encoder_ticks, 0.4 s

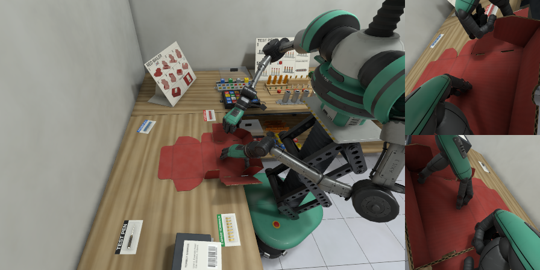R joints 36 60 -72 118 32 -33 28, 385 -108 44, 8 9 -99, 73 68 12, 5, tips 16 19 107, 19 32 79, 6 44 74, -10 40 67, -21 39 59. L joints 9 30 -41 110 27 -56 1, 387 44 15, 2 -1 -100, -72 69 -2, 96, tips 16 11 122, 21 -105 124, 4 -109 125, -13 -107 122, -28 -103 103. Torso joints 342. Base. Camera 565 583 713, -3 -72 -69, -100 5 -1
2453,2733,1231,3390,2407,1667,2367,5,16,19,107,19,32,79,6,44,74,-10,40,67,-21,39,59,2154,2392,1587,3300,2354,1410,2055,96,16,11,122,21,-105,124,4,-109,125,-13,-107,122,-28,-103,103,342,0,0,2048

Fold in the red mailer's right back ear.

2510,2745,1194,3373,2518,1693,2263,4,16,19,107,19,32,79,6,44,74,-10,40,66,-21,39,60,2157,2389,1582,3282,2359,1407,2051,87,16,8,122,21,-105,125,5,-101,127,-13,-106,122,-28,-105,102,342,0,0,2048
